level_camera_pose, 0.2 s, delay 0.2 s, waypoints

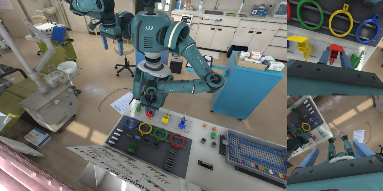R -164 305 680, 0 100 0, -78 0 63, 110. L 39 637 515, 0 100 0, -93 0 38, 33. Base. Camera 1533, 0 69 73, 100 0 0
R459576420500600500422500563110 L510659379500600500407500538033 B500500500

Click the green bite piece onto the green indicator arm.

L509653378500600501408500539033
